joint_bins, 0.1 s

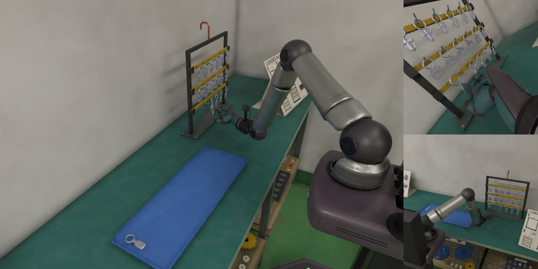R joints 42 68 7 95 -19 -68 75, 635 -305 875, 94 26 -21, 29 -95 15, 7, tips 17 31 106, 18 62 108, 7 45 63, -10 43 56, -22 42 51. Torso joints 675. Base. Camera 148 719 1496, 40 -74 -54, -89 -46 -1

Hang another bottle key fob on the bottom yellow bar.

127 130 133 123 146 130 125 0 128 128 128 128 128 128 128 128 128 128 128 128 128 128 128 128 128 128 128
